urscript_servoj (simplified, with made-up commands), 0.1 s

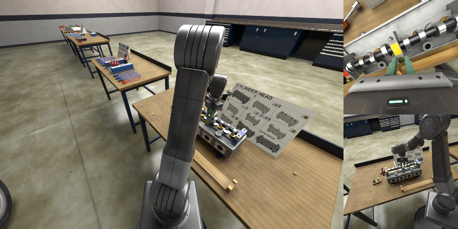R joints 23 32 84 0 64 -132, 484 -251 198, 0 0 -100, -95 -32 0, 21. Torso joints 453. Base. Camera -84 -3 703, 75 -1 -66, -2 -100 0
servoj([0.4026, 0.5582, 1.4652, 0.0055, 1.1166, -2.2999])
rq_move(206)
set_torso([0.453])
set_base([0.000, 0.000, 0.0000])

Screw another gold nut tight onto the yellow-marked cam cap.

servoj([0.4025, 0.5580, 1.4652, 0.0054, 1.1166, -2.2986])
rq_move(255)
